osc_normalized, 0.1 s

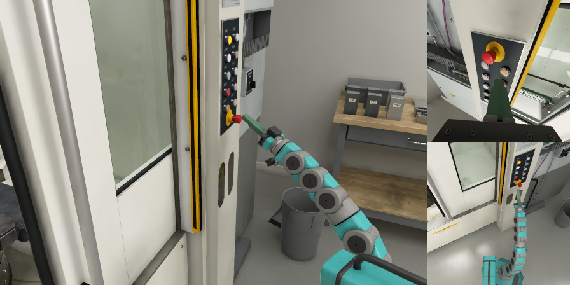R 566 125 1241, 85 36 39, -39 92 0, 0. Camera -374 619 1629, 85 -34 -41, -37 -93 0

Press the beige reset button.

[0.065, 0.028, 0.039, 0.000, 0.000, 0.000, 0.96]
